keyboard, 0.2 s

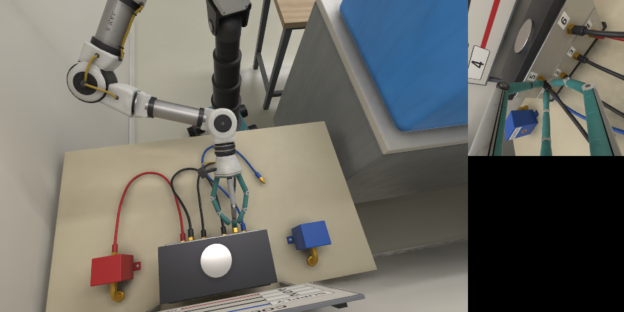R 33 736 112, 14 55 -82, -10 83 54, 20, tips 0 -13 198, 15 11 199, -15 10 199. Base. Camera 1716, 4 91 40, 100 -5 0

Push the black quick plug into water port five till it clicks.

> a3 f2 w15 k7 l1 z2 thumb 0 -4 1
